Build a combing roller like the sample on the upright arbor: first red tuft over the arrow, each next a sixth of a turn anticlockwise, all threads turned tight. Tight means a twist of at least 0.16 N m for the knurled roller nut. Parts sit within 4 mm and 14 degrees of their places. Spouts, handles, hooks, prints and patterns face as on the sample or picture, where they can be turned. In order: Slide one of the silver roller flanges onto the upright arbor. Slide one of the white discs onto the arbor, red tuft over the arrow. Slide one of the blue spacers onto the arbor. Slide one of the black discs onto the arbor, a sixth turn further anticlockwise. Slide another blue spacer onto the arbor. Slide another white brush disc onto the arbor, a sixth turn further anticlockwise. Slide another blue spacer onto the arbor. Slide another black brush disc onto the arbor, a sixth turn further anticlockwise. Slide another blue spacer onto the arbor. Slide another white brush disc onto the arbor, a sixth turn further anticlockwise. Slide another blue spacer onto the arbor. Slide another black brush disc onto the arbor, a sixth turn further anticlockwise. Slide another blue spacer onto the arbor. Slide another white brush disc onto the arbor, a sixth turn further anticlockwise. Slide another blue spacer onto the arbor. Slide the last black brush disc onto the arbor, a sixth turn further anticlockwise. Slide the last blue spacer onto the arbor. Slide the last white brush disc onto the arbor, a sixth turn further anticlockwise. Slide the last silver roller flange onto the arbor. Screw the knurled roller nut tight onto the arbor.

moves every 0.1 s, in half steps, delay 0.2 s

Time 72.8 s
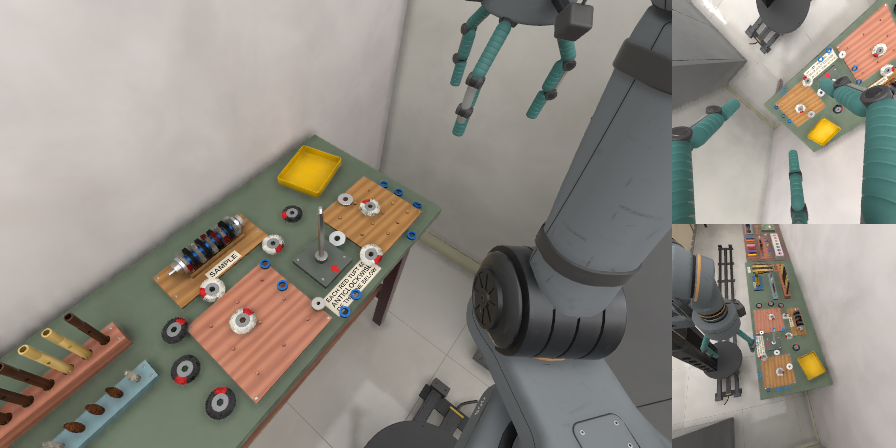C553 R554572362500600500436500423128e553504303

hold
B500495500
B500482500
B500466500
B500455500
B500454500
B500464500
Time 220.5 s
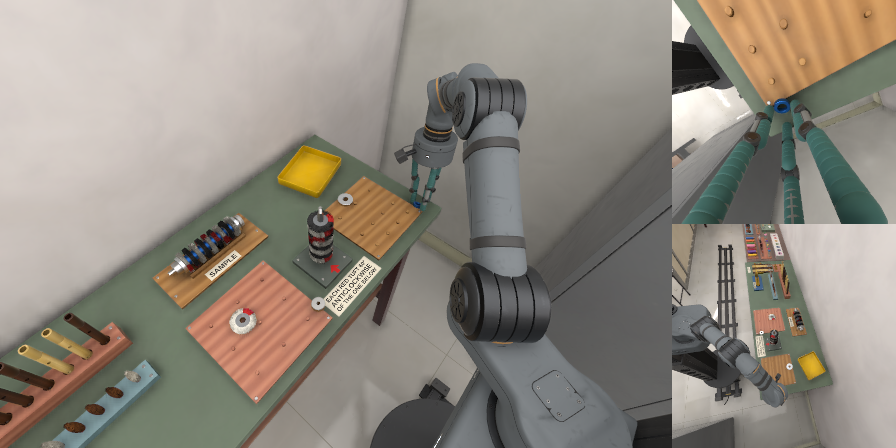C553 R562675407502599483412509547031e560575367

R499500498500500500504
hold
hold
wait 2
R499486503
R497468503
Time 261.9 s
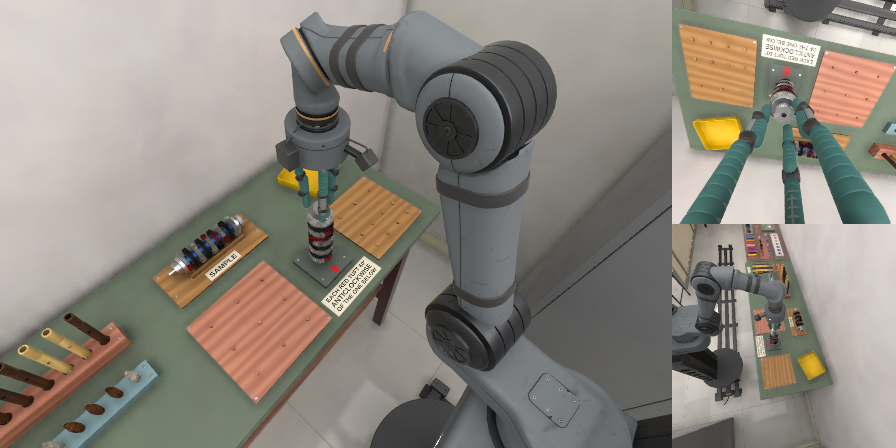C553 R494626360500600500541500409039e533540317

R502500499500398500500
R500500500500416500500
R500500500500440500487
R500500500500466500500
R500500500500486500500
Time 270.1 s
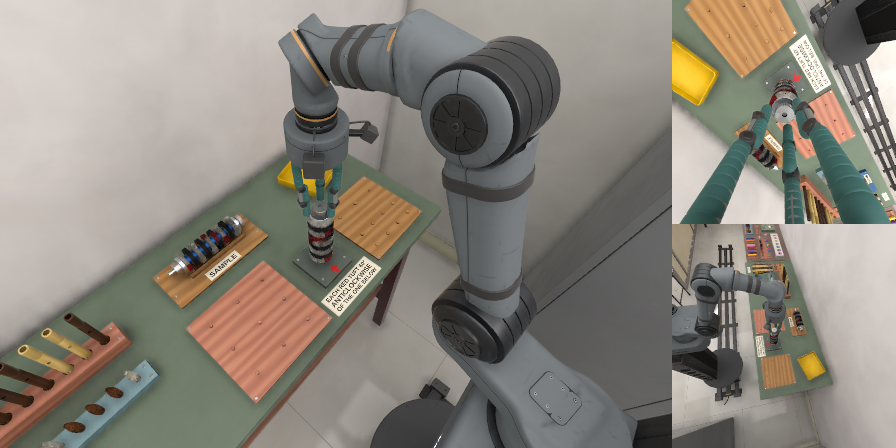C553 R494626360500600501592500462039e534540319

R500500500
R498500501500498500500
R497500503500500500493
hold
hold
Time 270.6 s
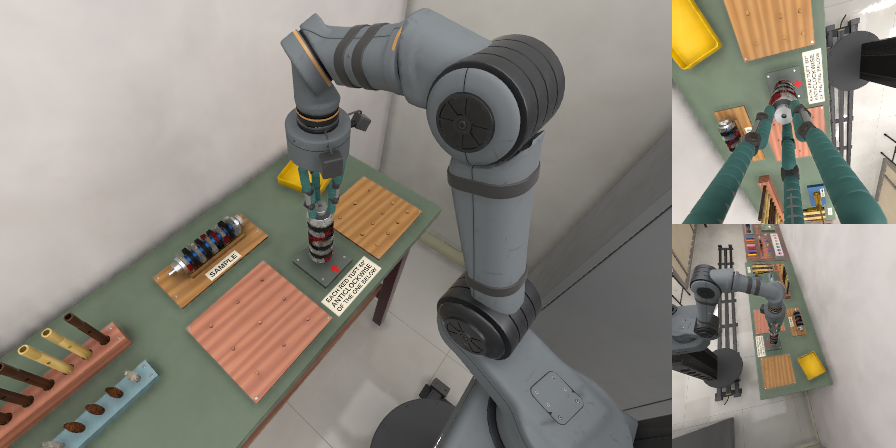C553 R494626360501600500599499483029e535541319

R496500501501522502500
R496500501501548502500
R496500501500576500500
R496500501503596501500
R496500501503606501500
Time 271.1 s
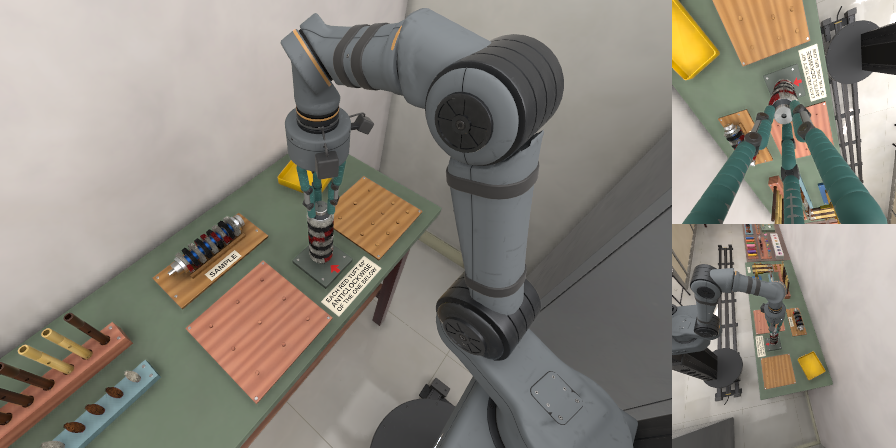C553 R494626360501600500592499461029e534540319

R496500501501608502500
R496500501501608502500
R496500501501608502500
R496500501501608502500
R496500501503606501500
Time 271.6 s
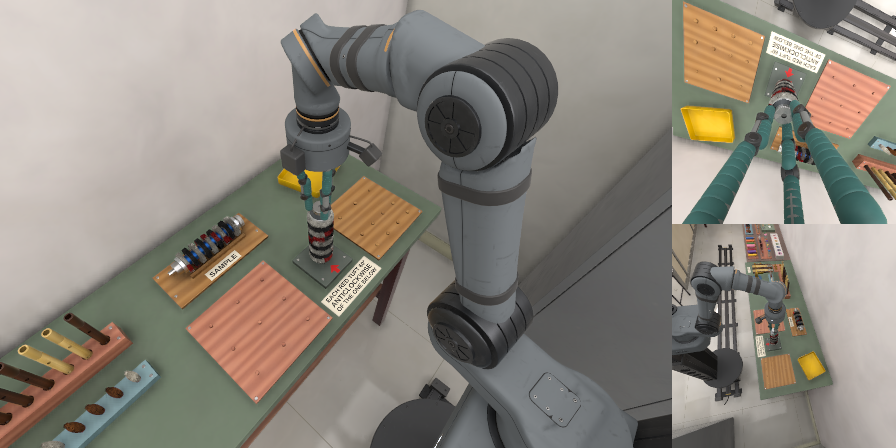C553 R494626360501600500530500405029e532540317

R496500501503608501500
R498500501503608501500
R498500501503608501500
R498500501501608502500
R498500501503608501500
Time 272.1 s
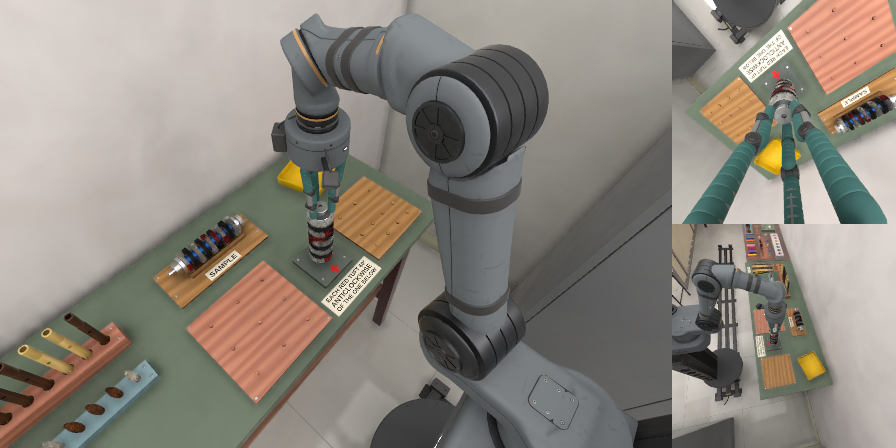C553 R494626360501600500430500429029e529541314

R498500501503606501500e483504486
R498500501503604501500
R498500501503606501500
R498500501501606502500
R498500501503606501500
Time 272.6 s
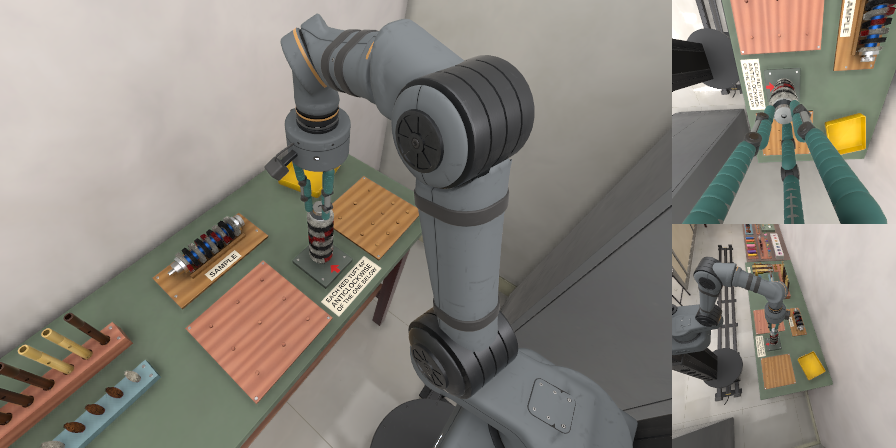C553 R494627360501600500401501511029e526541312

R498500501503606501500
R498500501501606502500
R498500501500606500500
R498500501502606499500
R498500501503604501500
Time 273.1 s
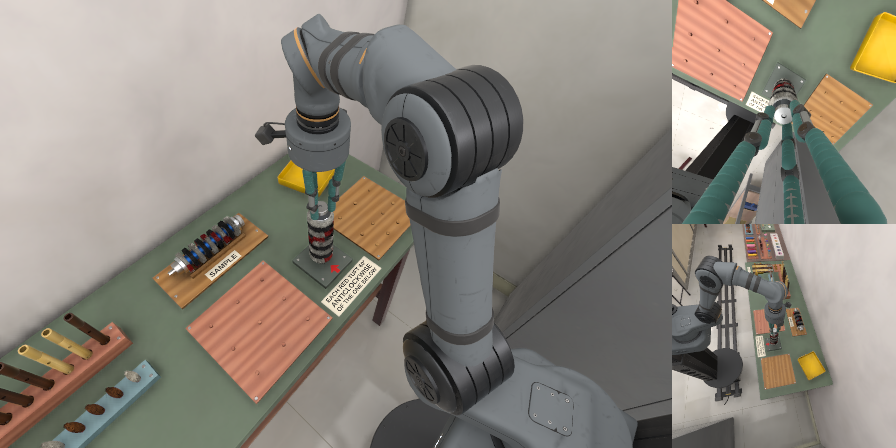C553 R494627360500600500464500593029e523543310

R498500501503604501500
R498500501500606500500
R498500501501602502500
R498500501503584501500
R498500501502562499510
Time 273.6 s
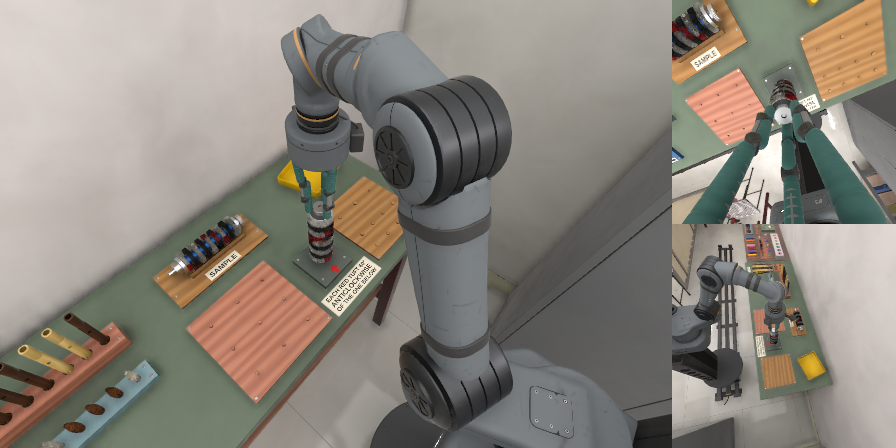C553 R494627360500600500557500582029e522544309

R498500501500534500500
R498500501500514500500
hold
hold
hold
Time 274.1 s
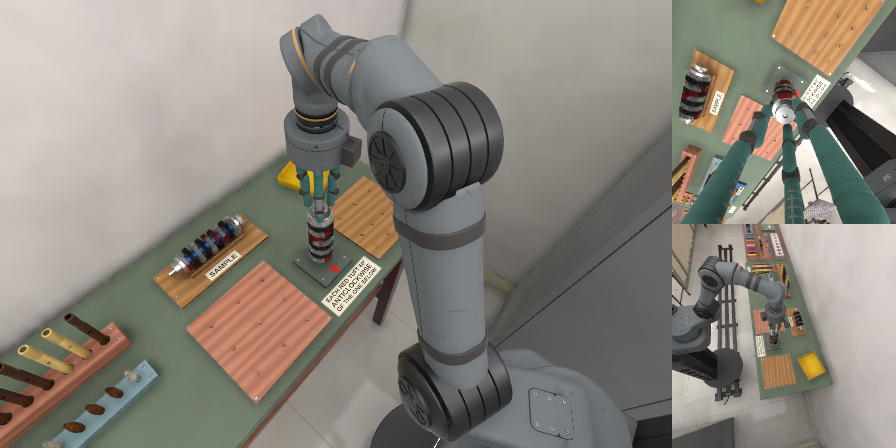C553 R494627360501600500584500554039e521545309

hold
R500500500500478500500
R500500500500452500500
R500500500500424500500
R500500500500406500500
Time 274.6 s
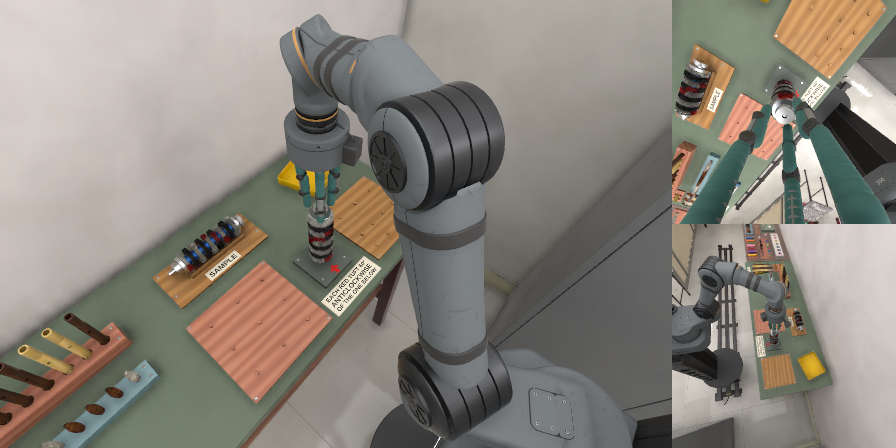C553 R494627360501600500574500567039e521544309

R500500500500396500500
R500500500500394500500
R500500500500394500500
R501500502500394500500
R500500500500394500500
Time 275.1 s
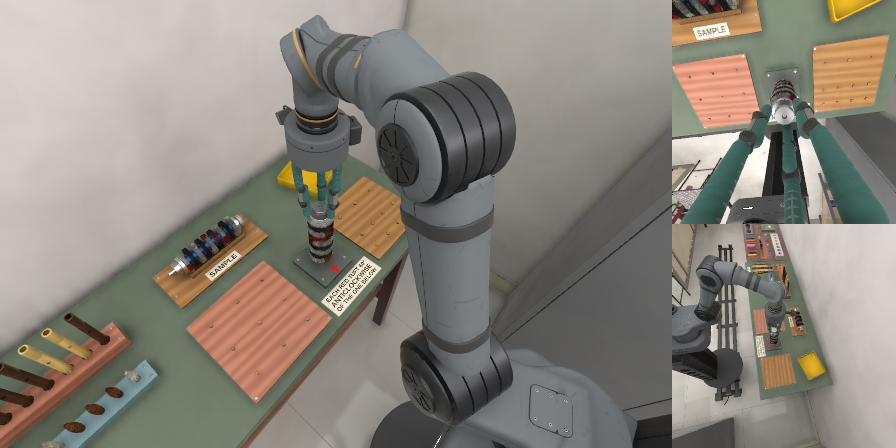C553 R494627360501600500499500600039e523543309

R500500500499394498500
R500500500499396498500
R500500500498396501500
R500500500498394501500
R500500500500394500500
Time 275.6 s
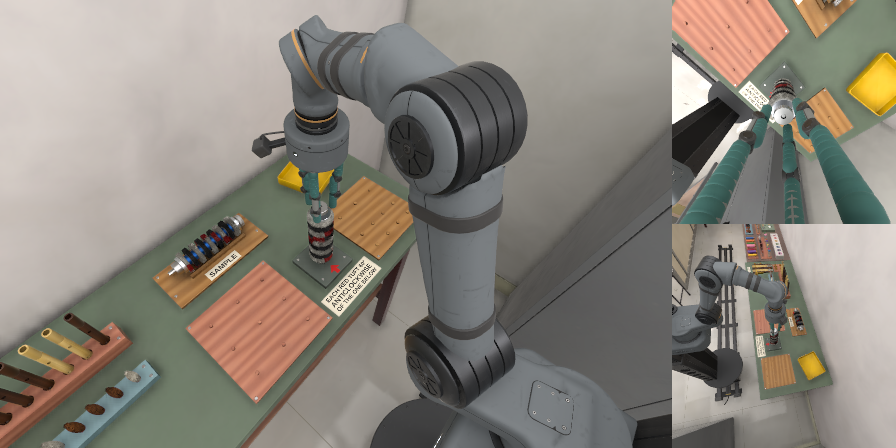C553 R494627360500600501411500546039e525541311

R500500500500394500500
R500500500499394498500
R500500500499394498500
R500500500500396500500
R500500500498396501500
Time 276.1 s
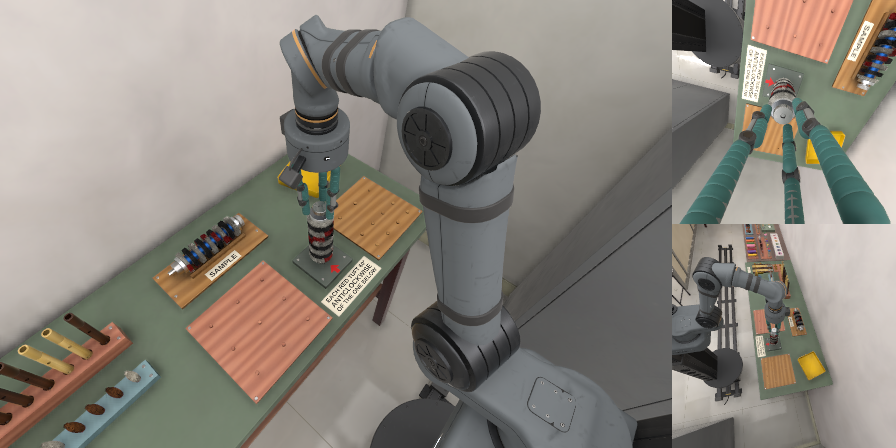C553 R494627360501600501413501451039e528541313

R500500500497394499500
R501500502499394498500
R500500500500394500500
R500500500500394500500
R500500500500396500500
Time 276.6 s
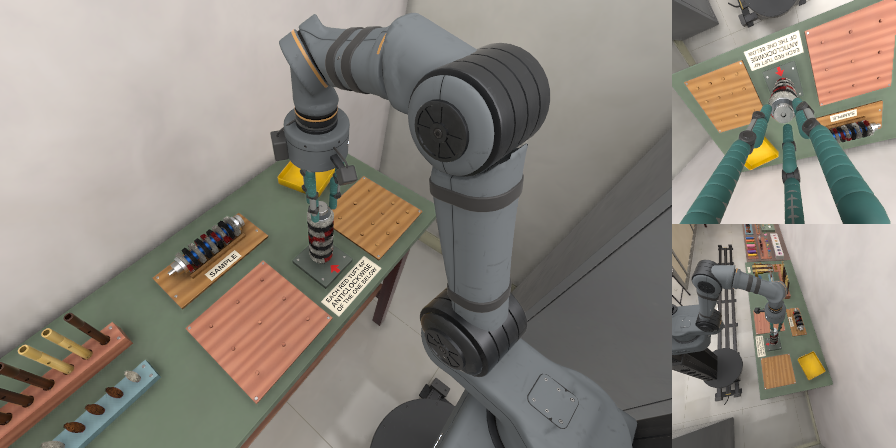C553 R494627360500600501493501400039e531540316

R500500500499396498500e504500505
R500500500499394498500
R498500501500394500500
R500500500498398501500
R503500501499416498500
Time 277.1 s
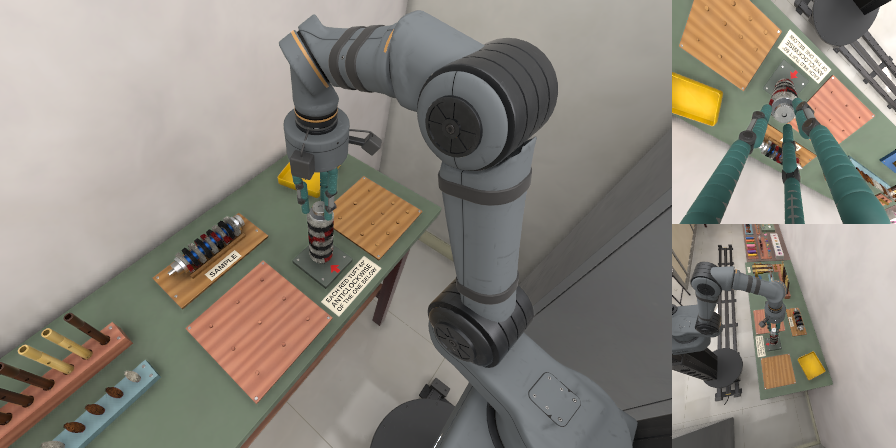C553 R494627360501600501573500431039e533540317

R500500500500440500487
R497500499500466500500
R500500500500486500500
hold
R496500501500500500492
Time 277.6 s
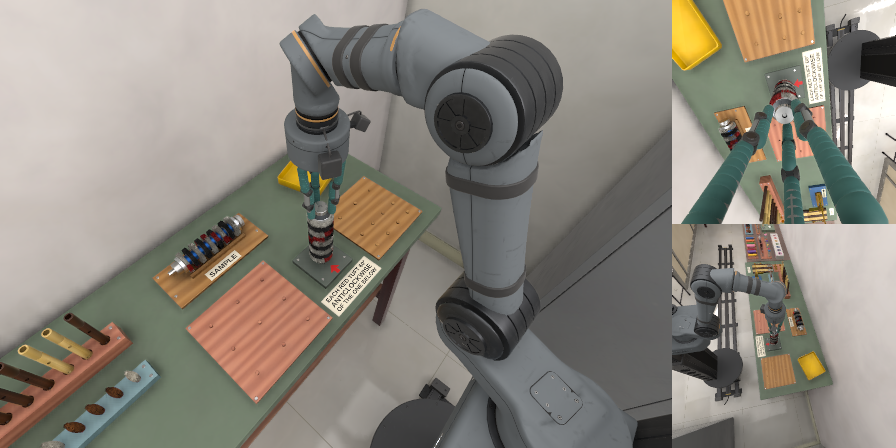C553 R494627360501600500599499483031e535540319

hold
hold
R496500501501524502500
R496500501501550502504
R496500501501576502500
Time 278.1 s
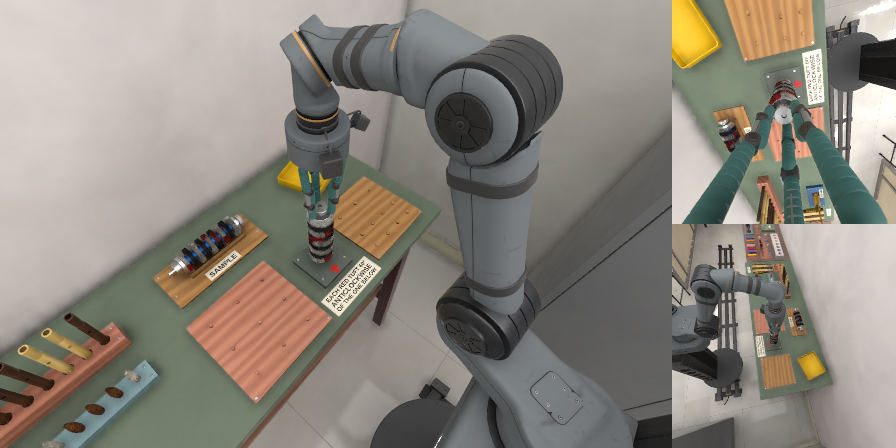C553 R494627360501600500597499478030e535540319

R496500501501596502500
R496500501501606502500
R496500501501608502500
R496500501501608502500
R496500501503608501500
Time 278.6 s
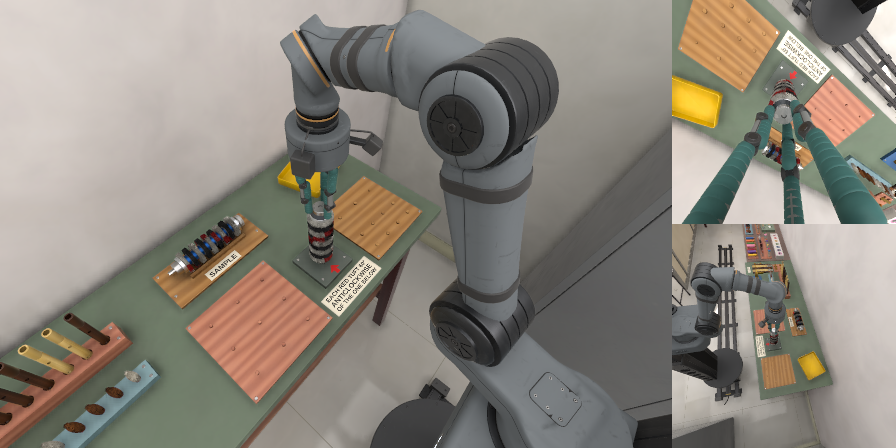C553 R494627360501600500557500418030e533540318

R496500501503608501500
R496500501503608501500
R496500501503608501500
R498500501503608501500
R498500501503608501500
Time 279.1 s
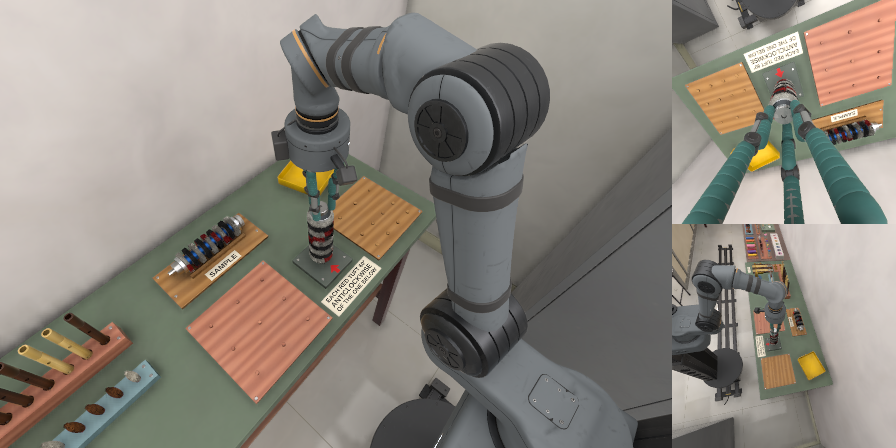C553 R494627360501600500454500411030e530541315

R498500501503608501500
R498500501503608501500
R498500501503606501500
R498500501503606501500
R498500501503606501500
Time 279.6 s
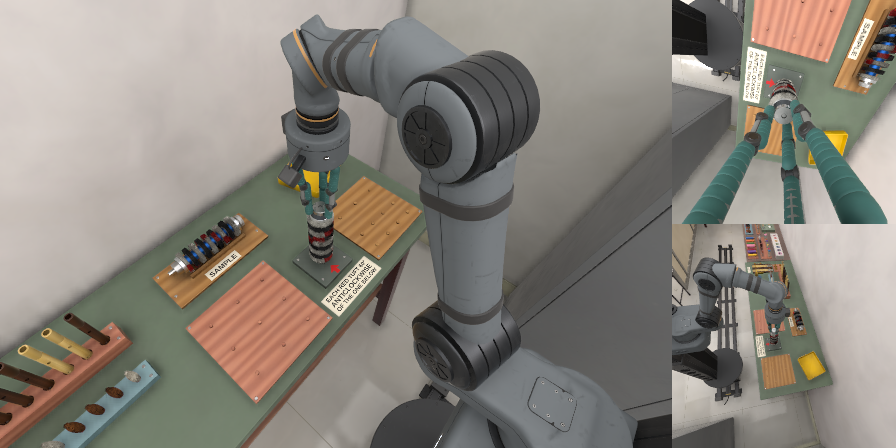C553 R494627360501600500400501491030e527541313

R498500501503606501500
R498500501502606499500
R498500501502606499500
R498500501503606501500
R498500501503606501500
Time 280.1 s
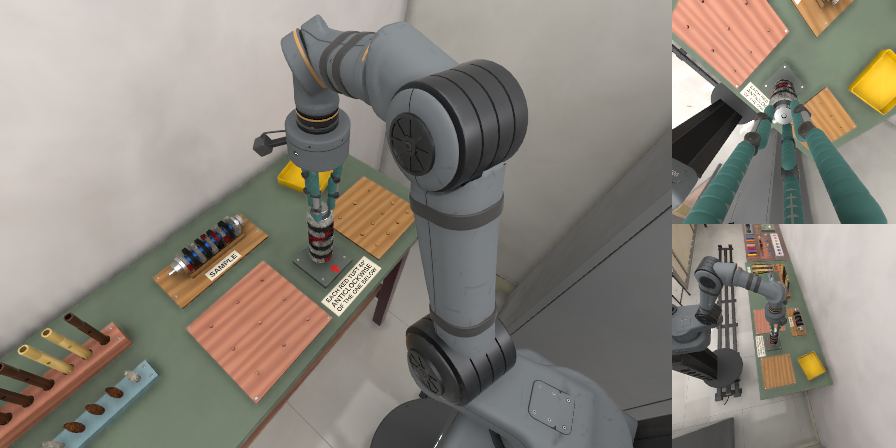C553 R494627360501600500438501578030e525542311

R498500501502606499500
R498500501502606499500
R498500501502604499500
R498500501500604500500
R498500501503602501500
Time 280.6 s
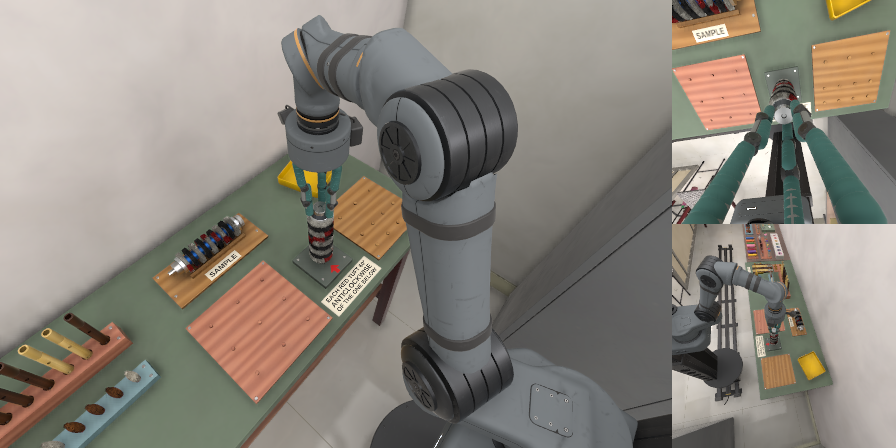C553 R494627360500600500531500595030e522543310

R498500501502584499500
R498500501500560500510
R498500501500534500509
R498500501500514500500
hold
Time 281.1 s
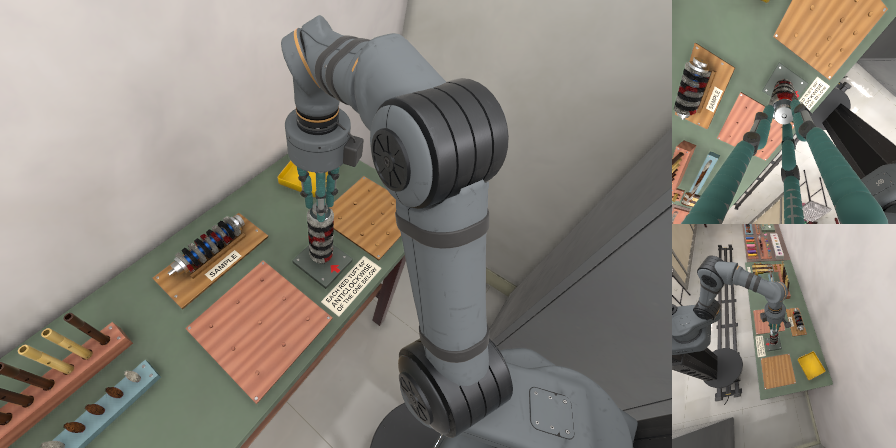C553 R494627360500600500583500555038e521544309

hold
hold
hold
R502500499500478500500
R502500499500452500500
R500500500500424500500
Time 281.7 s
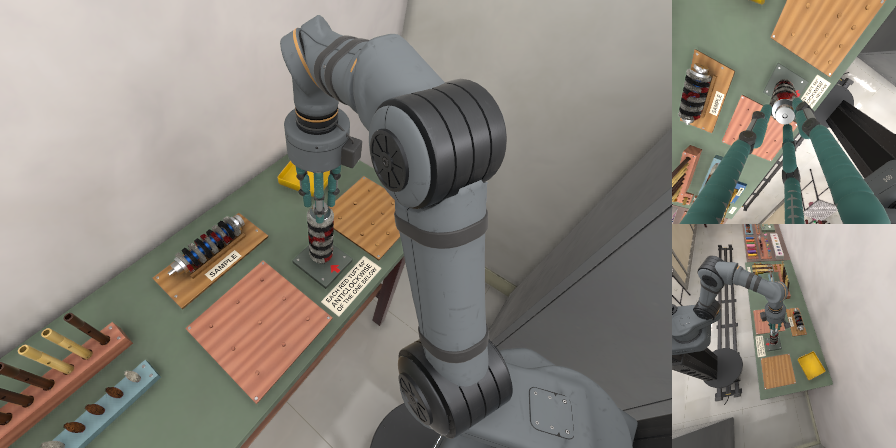C553 R494627360500600500581500559039e521544309

R498500501500404500500
R500500500500394500500
R500500500500392500500
R500500500500392500500e503500501
R500500500500392500500
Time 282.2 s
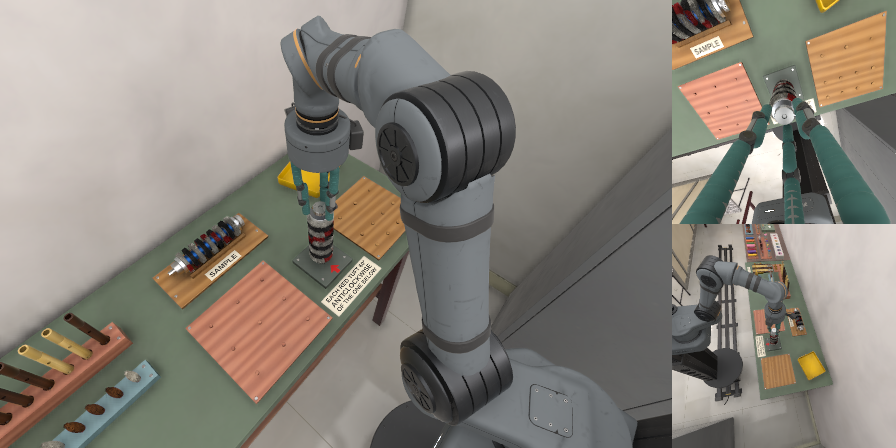C553 R494627360500600500507500600039e523543310

R500500500499392498500
R501500502499394498500
R501500502500394500500
R500500500500396500500
R499500498500414500500
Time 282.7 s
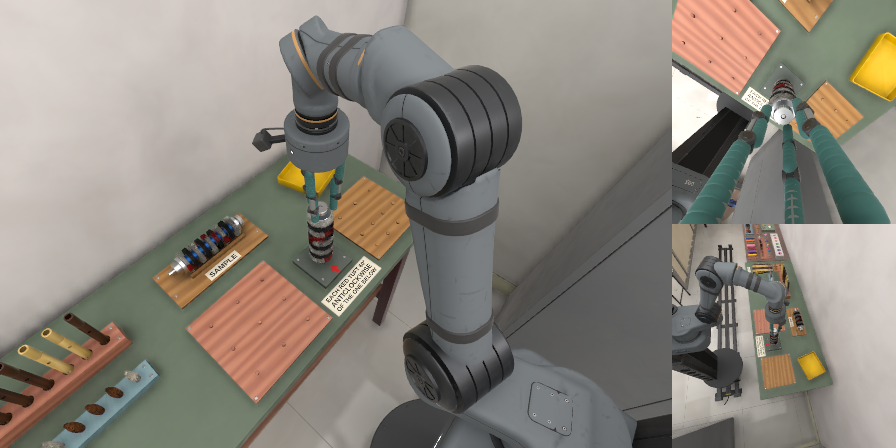C553 R494627360501600501420500560039e525542311

R500500500498438501482
R500500500498466501500
R500500500500486500500
hold
hold
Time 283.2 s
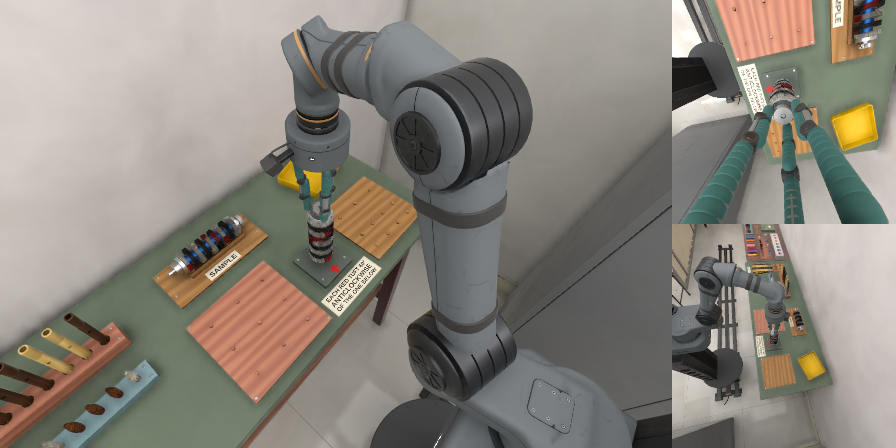C553 R494627360500600500401500515031e526541312

hold
hold
R498500501500500500500
R498500501500500500490
hold
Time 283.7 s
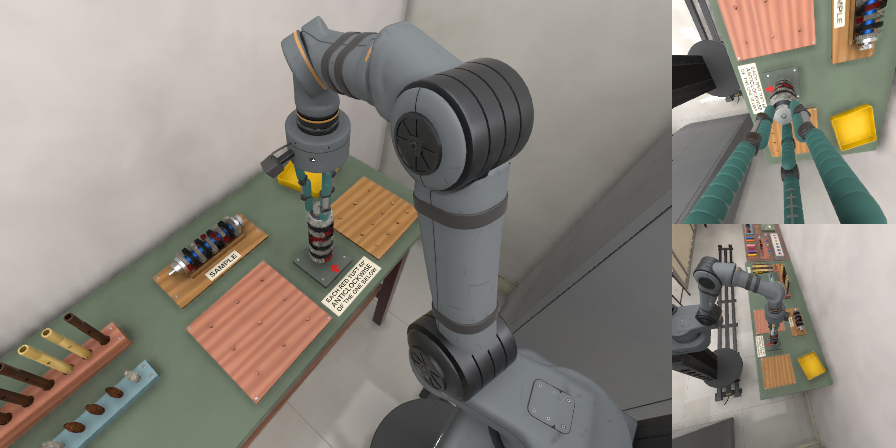C553 R494627360500600500401500514029e526541312

hold
R498500501500518500500
R498500501500540500500
R498500501500564500500
R498500501500580500500
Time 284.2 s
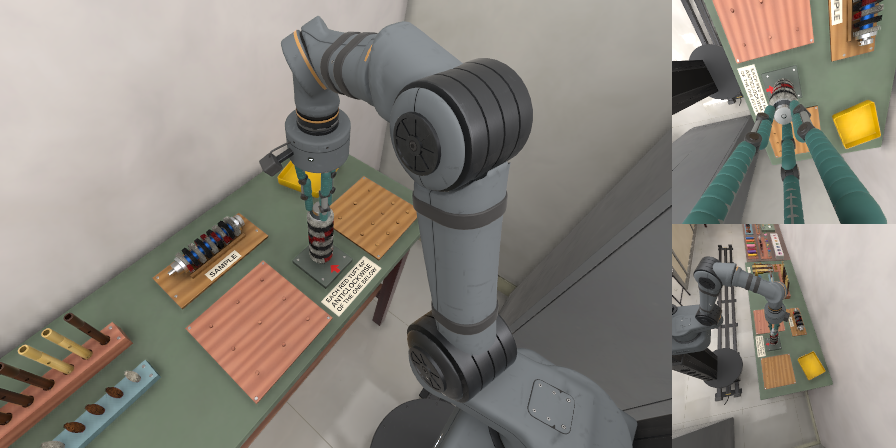C553 R494627360500600500403500523029e526541312

R498500501500588500500
R498500501501590502500
R498500501501590502500
R498500501500592500500
R498500501500590500500
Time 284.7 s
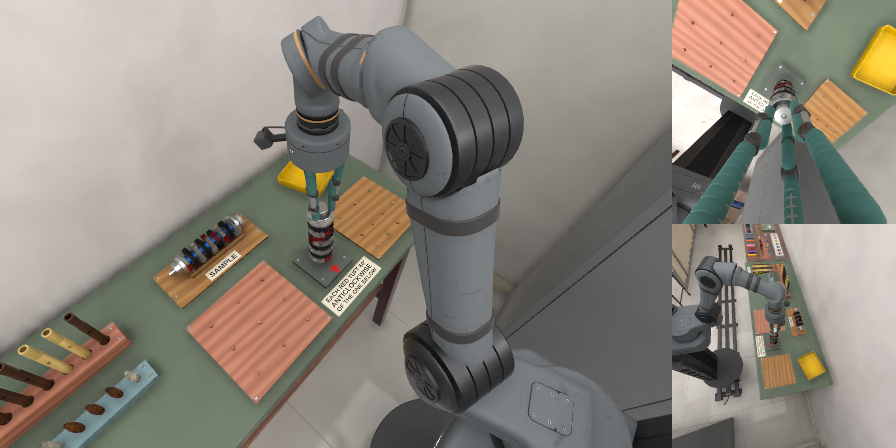C553 R494627360501600500452500588029e524543310

R498500501501588502500
R498500501501572502500
R498500501503556501500
R498500501503550501500
R498500501501552502500
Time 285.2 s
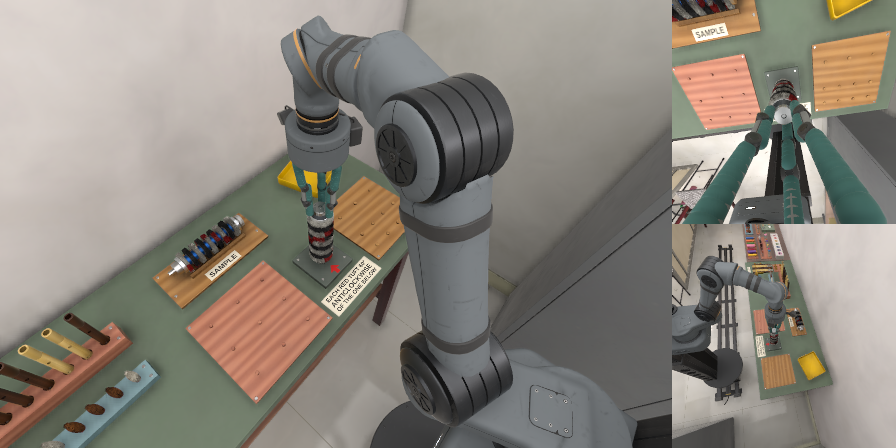C553 R494627360501600500520500598029e522543309

R498500501501560502500
R498500501500568500500
R498500501500574500500
R498500501501564502500
R498500501501536502500
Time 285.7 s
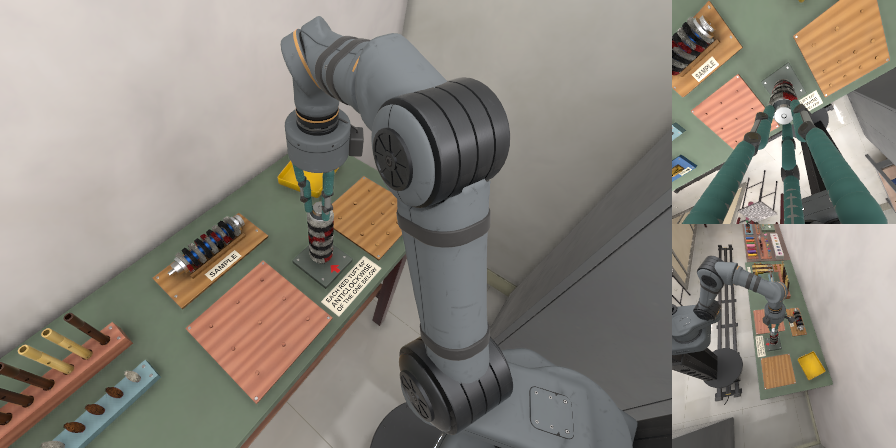C553 R494627360501600500557500582030e522544309

hold
R498500501500510500500
hold
hold
R498500501500506500510
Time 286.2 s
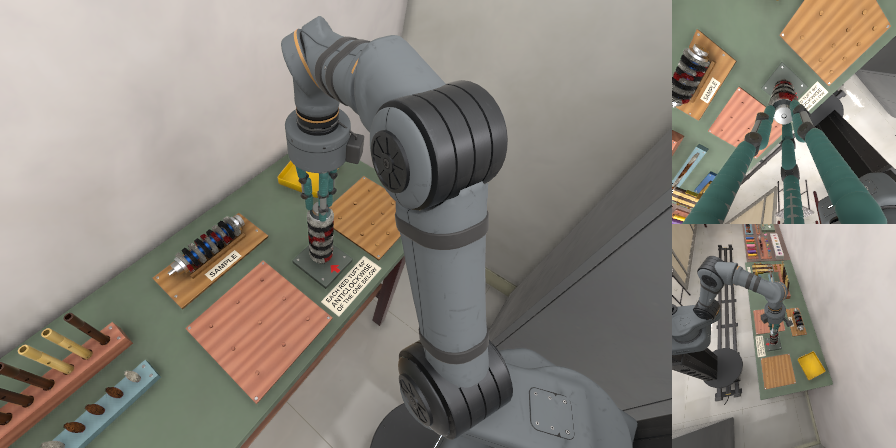C553 R494627360500600500572500569029e521544309

hold
hold
hold
R502498499500502500522
R502486499
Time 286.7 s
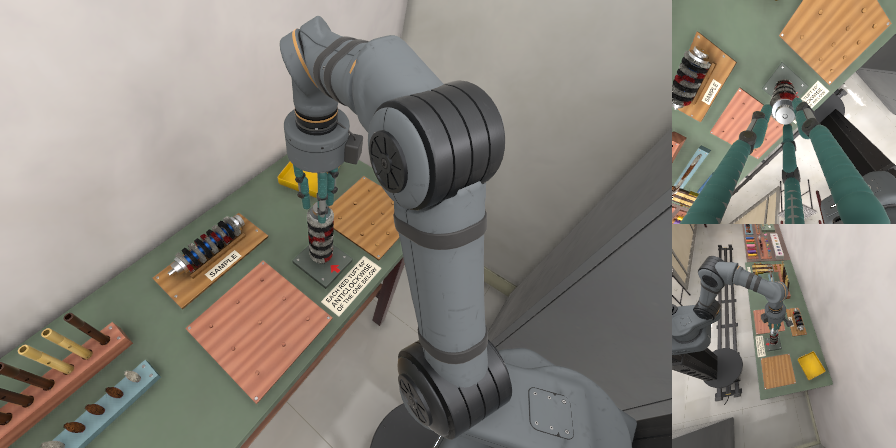C553 R494627360501600500574500567039e521544309

R501468502
R500444500
R500428500
R500426500
R500434500
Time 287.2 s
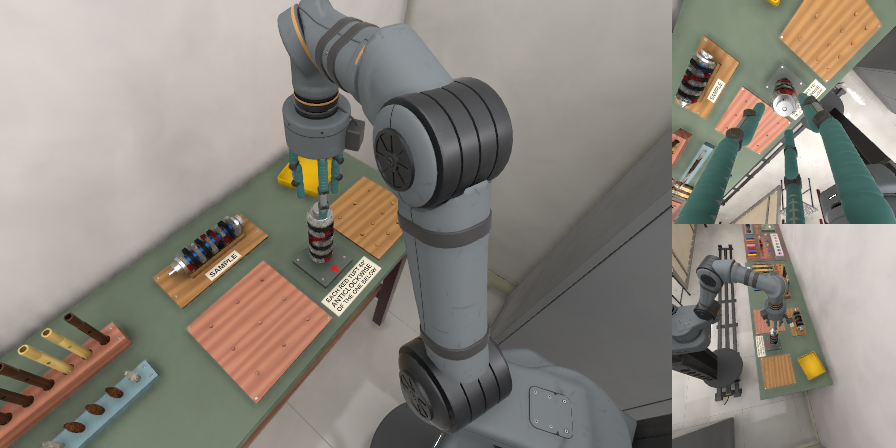C553 R494616360500600500574499567061e522543308

R500452500
R500472500
R500488500
hold
R500500500
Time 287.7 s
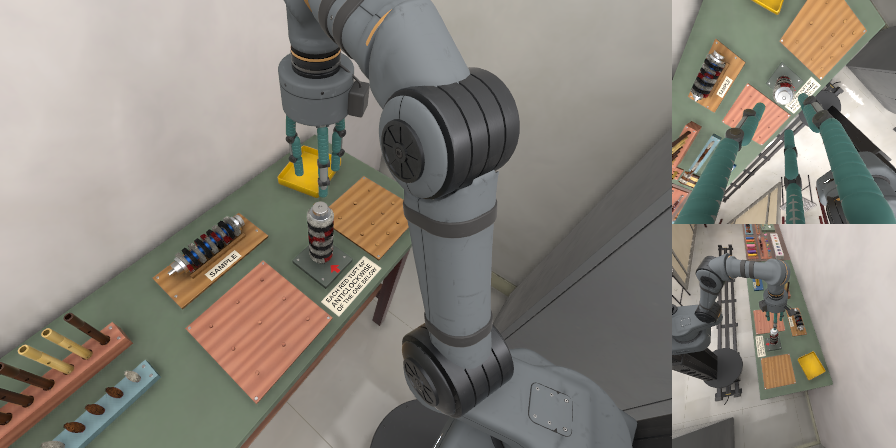C553 R494605360500600500574499567061e523543310

hold
hold
hold
hold
hold
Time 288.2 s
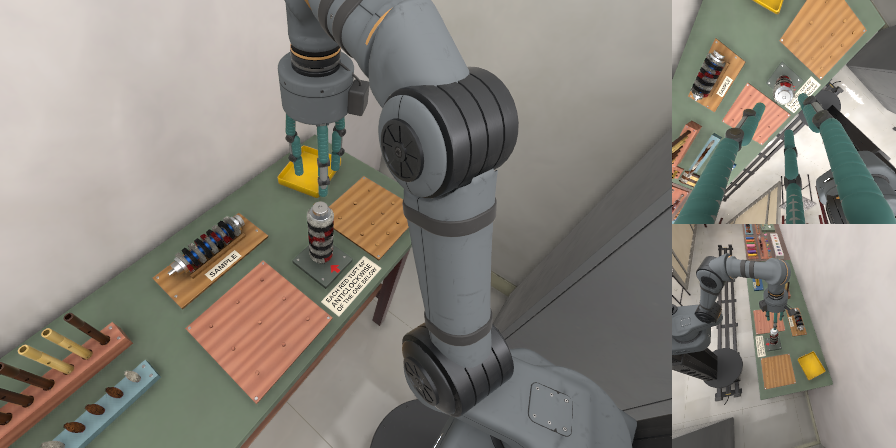C553 R494605360501600500574500567061e523543311

hold
hold
hold
hold
hold
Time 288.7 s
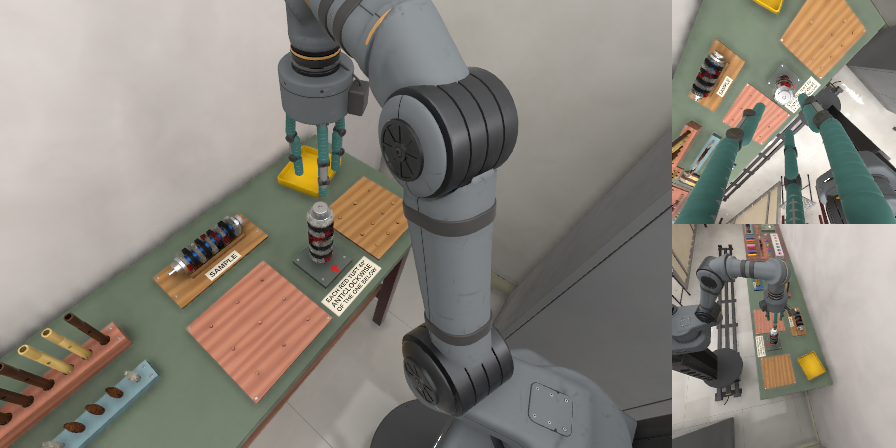C553 R494605360501600500574500567061e523543311

done
